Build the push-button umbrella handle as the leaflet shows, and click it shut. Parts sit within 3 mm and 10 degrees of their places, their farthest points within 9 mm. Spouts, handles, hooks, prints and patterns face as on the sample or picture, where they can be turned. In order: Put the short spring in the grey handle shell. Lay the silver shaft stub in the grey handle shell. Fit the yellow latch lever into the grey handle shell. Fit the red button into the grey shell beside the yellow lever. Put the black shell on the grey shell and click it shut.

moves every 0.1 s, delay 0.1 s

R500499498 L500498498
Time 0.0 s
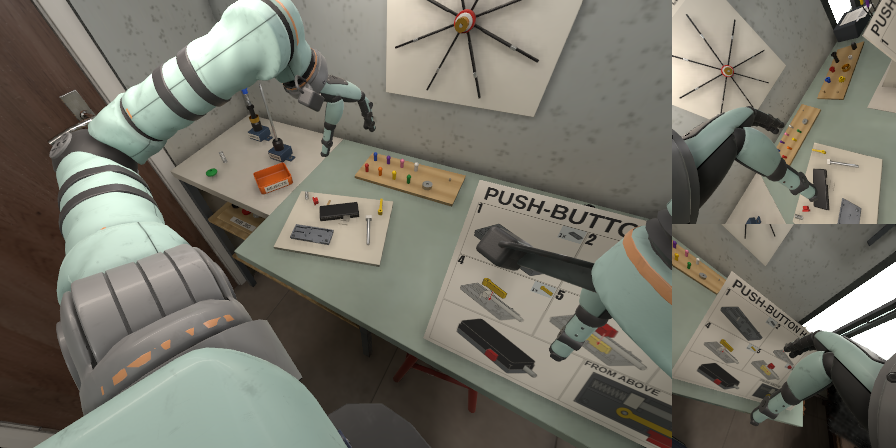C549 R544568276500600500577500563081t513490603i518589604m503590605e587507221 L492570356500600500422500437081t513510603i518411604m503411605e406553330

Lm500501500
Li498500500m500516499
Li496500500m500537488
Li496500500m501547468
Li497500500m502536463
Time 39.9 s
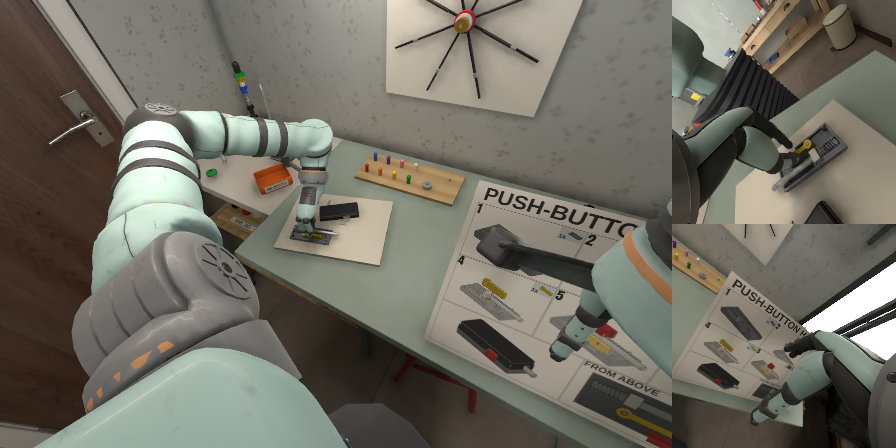C549 R544568276500600500577500563081t513490603i518589604m503590605e587507221 L466631359500600499521501598003t513472604i513450606m506463555e424555341

Lm500500504e493524494
Le495525494
Le496526493
Lm500500502e498527493
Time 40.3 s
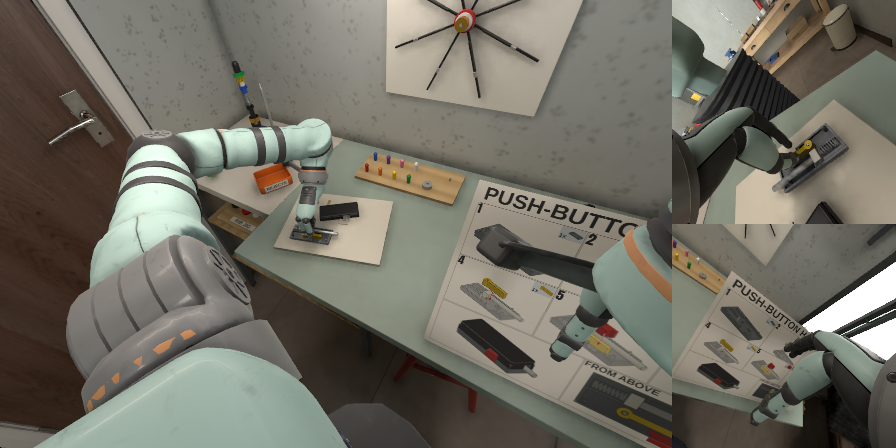C549 R544568276500600500577500563081t513490603i518589604m503590605e587507221 L466631359500600499521501598003t513472604i513449606m506464560e421565338

L500498499t500502500i500498499e499525493
L500496500500497500500t500508500i500492499e500515496
L500495501500492500500i500492500m499499501
L500495503500483500500
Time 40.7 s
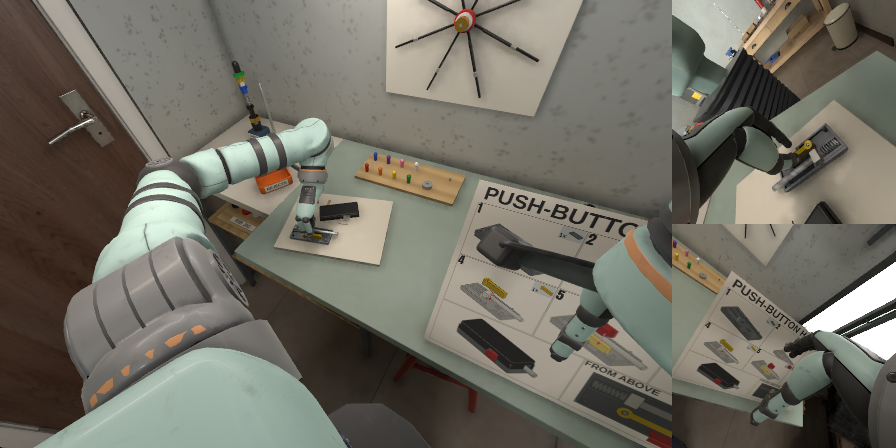C549 R544568276500600500577500563081t513490603i518589604m503590605e587507221 L465630359500600499517501598009t513476604i513446605m506464561e419572336

L500496506500475500500
L500497509501467500500m500500501e492506493
L500497510501461500500e488509489
L500497511500458500500e485507487
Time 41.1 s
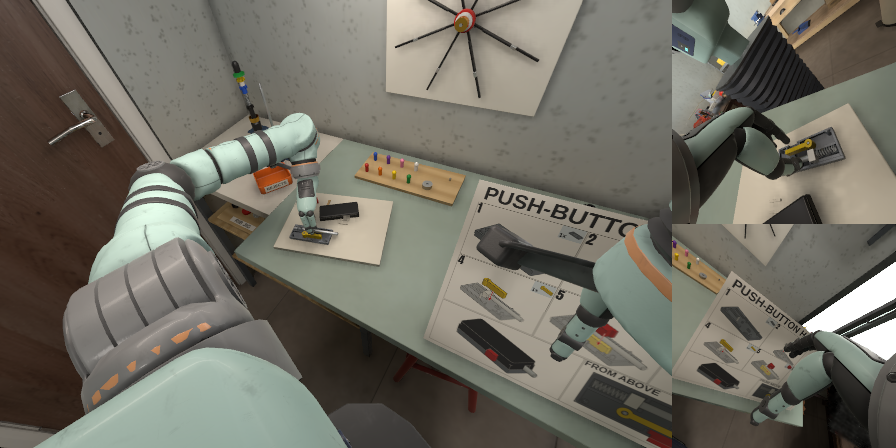C549 R544568276500600500577500563081t513490603i518589604m503590605e586507221 L466629363501600499474501597015t513480604i513442605m505463562e415573332

L500497512500456500500
L501498511501456500500
L501498511501457500500
L500498512501457500500
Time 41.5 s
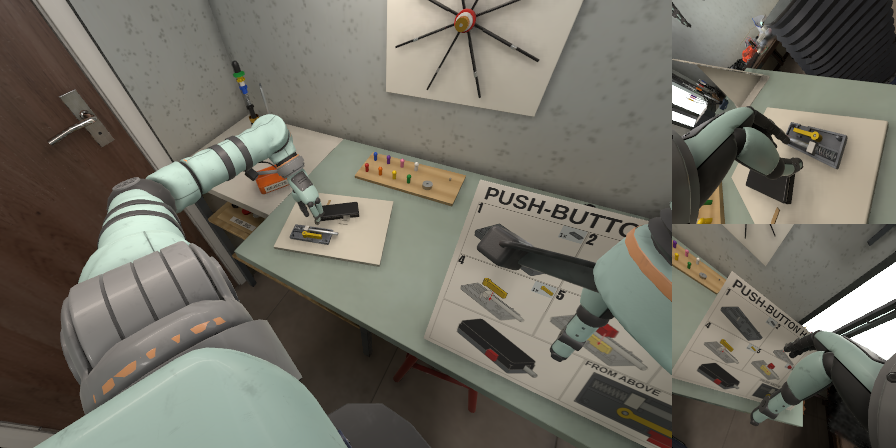C549 R544568276500600500577500563081t513490603i518589604m503590605e587507221 L466629369500600500419500559015t513480604i513441605m505463563e407574325

L500498512501457500500
L501498511501457499500
L501498511501456499500
L501498511500456500500e488493489
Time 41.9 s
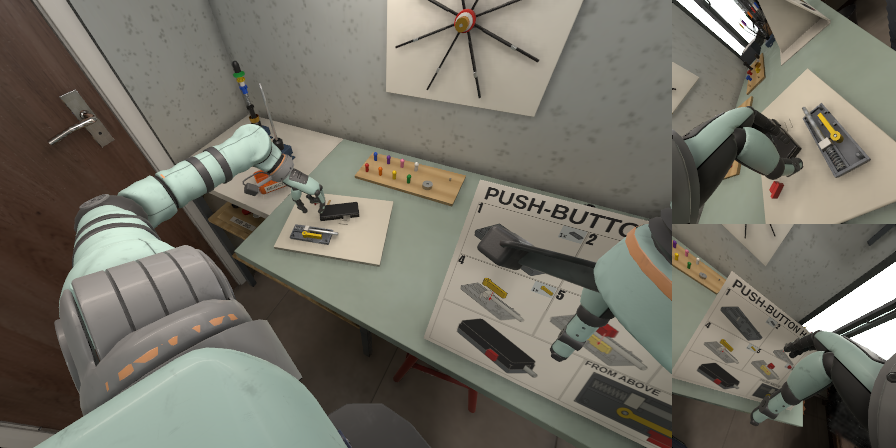C549 R544568276500600500577500563081t513490603i518589604m503590605e587507221 L466629375500600500400500496015t513480604i513441605m505463563e399573318

L501499511500457500500e491489494
L501499511501457500500e495488499
L502500511501457501500e500495502
L502499511500457501500e506508504
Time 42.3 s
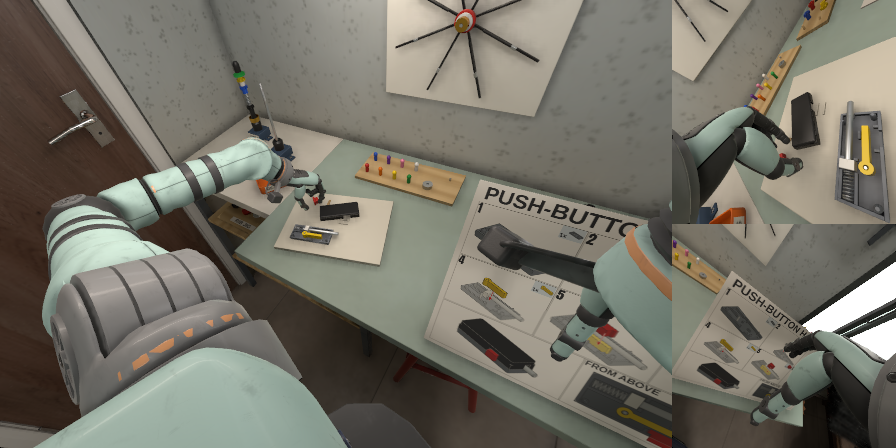C549 R544568277500600500577500563081t513490603i518589604m503590605e587507221 L466629381500600500425500434015t513480604i513441605m505463563e397569317

L501499512501456500500
L501499512501456500500
L501499511501458501500
L501499510501463501500
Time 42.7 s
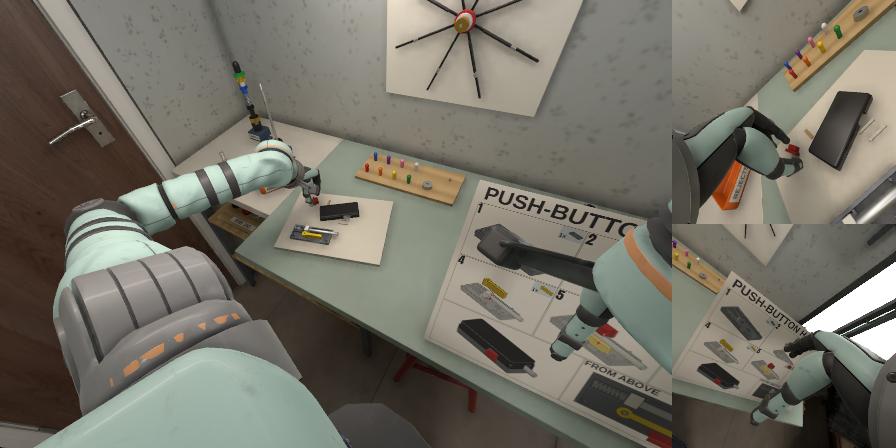C549 R544568277500600500577500563081t513490603i518589604m503590605e587507222 L467629387501600499482499402015t513480604i513441605m505463563e403577320

L501499508501469501500
L501499505500478501500
L500499502500487501500
L500499500501494501500
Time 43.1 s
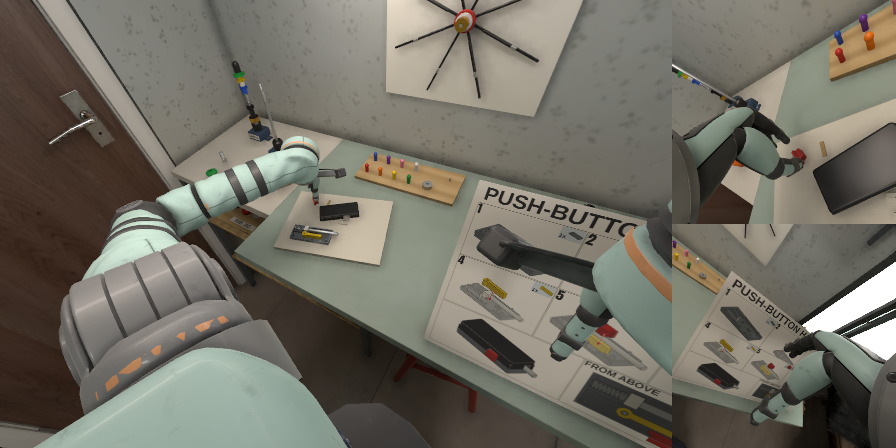C549 R544568276500600500577500563081t513490603i518589604m503590605e587507221 L467630390501600500523500403015t513480604i513441605m505463563e410582324

hold
L500498499500500500500
hold
hold
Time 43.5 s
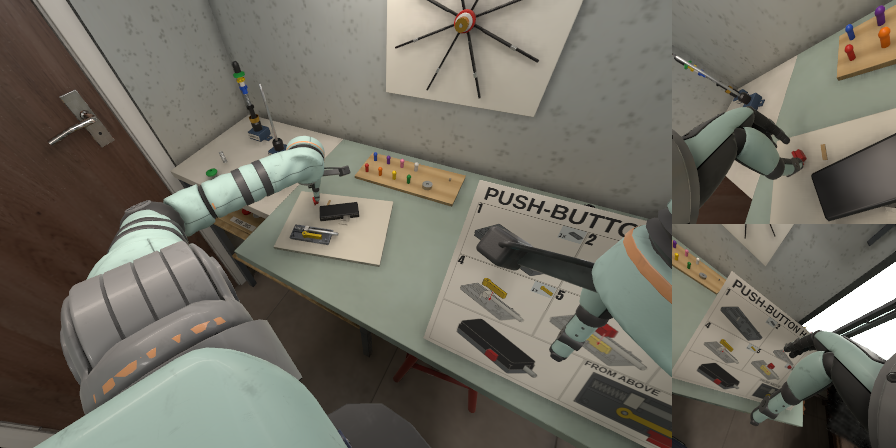C549 R544568276500600500577500563081t513490603i518589604m503590605e587507221 L467630390500600500526500403015t513480604i513441605m505463563e411583325

L500500498
L500503498
L500506499500501500500
L500507499
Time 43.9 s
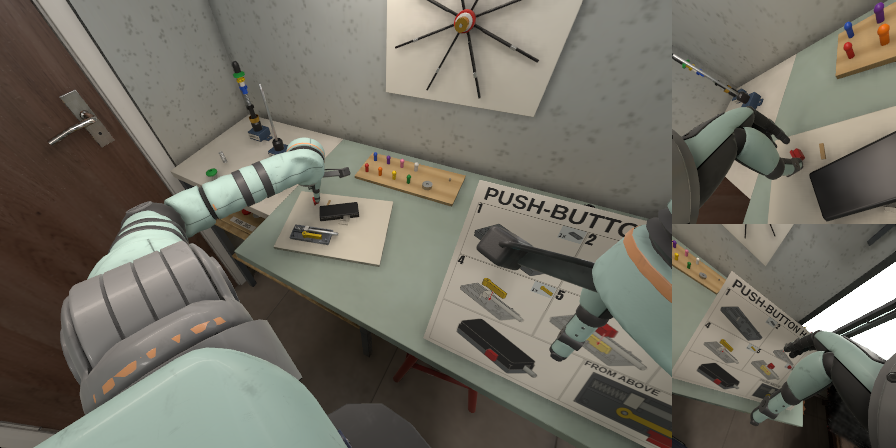C549 R544568276500600500577500563081t513490603i518589604m503590605e587507221 L467632390500600500525500403015t513480604i513441605m505463563e411584324

L499506498
L499504498t500498500i500502500
L500502499t500496500i500505500
L500500499t500496500
